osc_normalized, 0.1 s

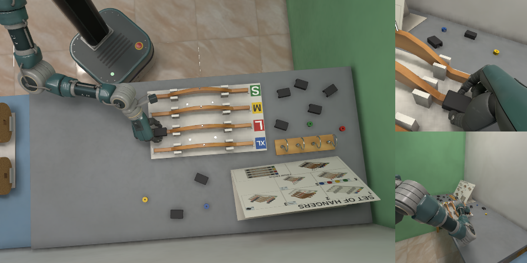R 651 -193 821, 31 30 -90, 71 -70 1, 18, tips 17 24 124, 16 68 125, 6 46 62, -11 44 55, -22 43 50. Base. Camera 879 -219 2119, -9 10 -99, 75 66 -1

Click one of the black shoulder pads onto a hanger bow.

[0.000, 0.000, 0.000, 0.000, 0.000, 0.000, 0.60, -0.001, -0.008, -0.003, 0.004, 0.011, 0.002, 0.000, 0.000, 0.000, 0.000, 0.000, 0.000, 0.000, 0.000, 0.000, 0.000, 0.000, 0.000]
